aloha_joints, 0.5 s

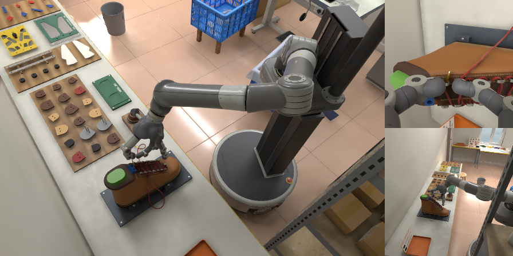R joints -62 70 -75 95 -53 -71 -48, 760 253 210, 50 33 -80, -75 -31 -59, 8, tips 0 -17 158, 30 125 157, 0 14 160, -30 124 157. Torso joints 865. Base. Camera 701 771 1128, -16 -55 -82, -98 21 5
[-1.077, 1.214, -1.308, 1.656, -0.926, -1.241, -0.830, 0.05, 0.000, -0.017, 0.158, 0.030, 0.125, 0.157, 0.000, 0.014, 0.160, -0.030, 0.124, 0.157, 0.865, 0.000, 0.000, 0.000]

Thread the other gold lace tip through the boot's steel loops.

[-1.061, 1.223, -1.290, 1.638, -0.917, -1.231, -0.820, 0.05, 0.000, -0.016, 0.158, 0.030, 0.125, 0.157, 0.000, 0.014, 0.160, -0.030, 0.124, 0.157, 0.865, 0.000, 0.000, 0.000]
